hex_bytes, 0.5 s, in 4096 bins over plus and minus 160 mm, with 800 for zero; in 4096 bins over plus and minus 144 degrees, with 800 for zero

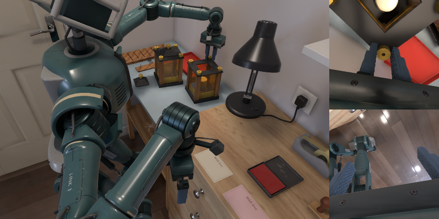R 33 564 366, 0 100 -1, 13 -1 -99, 110. L 226 637 1105, -1 100 0, -80 -1 60, 24. Base. Camera 1597, 0 67 75, 100 0 0

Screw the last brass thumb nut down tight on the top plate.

8008008008008008000007FF8057F88027FE4A4BA7800800800
